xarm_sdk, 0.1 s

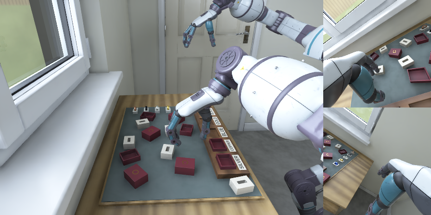R 589 -512 265, 0 0 -100, 100 0 0, 119, tips 21 -14 152, 30 130 154, 6 130 155. L 732 71 78, -2 0 -100, -99 -13 2, 64, tips 21 -16 153, 34 -100 155, 9 -100 155. Base. Camera 843 619 452, -4 -90 -44, -100 5 -1
right.set_servo_cartesian([589.0, -512.2, 264.6, 180.0, 0.1, 90.0])
right.set_gripper_position(850)
right.move_thumb(21.3, -13.6, 151.9)
right.move_index(29.9, 129.6, 153.6)
right.move_middle(5.8, 130.3, 154.5)
left.set_servo_cartesian([732.5, 70.5, 78.2, 178.9, 0.0, -82.8])
left.set_gripper_position(455)
left.move_thumb(21.3, -16.0, 153.2)
left.move_index(33.5, -100.0, 154.6)
left.move_middle(8.7, -100.2, 154.6)
base.move(0.0, 0.0, 0.0)

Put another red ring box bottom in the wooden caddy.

right.set_servo_cartesian([589.1, -512.3, 264.6, 180.0, 0.0, 90.0])
right.move_thumb(21.2, -13.5, 151.9)
right.move_index(30.0, 129.5, 153.6)
left.set_servo_cartesian([784.1, 75.0, 77.5, 179.5, -0.2, -78.4])
left.set_gripper_position(471)
left.move_thumb(21.3, -14.9, 153.2)
left.move_index(33.5, -100.7, 154.5)
left.move_middle(8.6, -100.9, 154.6)
base.move(0.1, 0.1, 0.0)
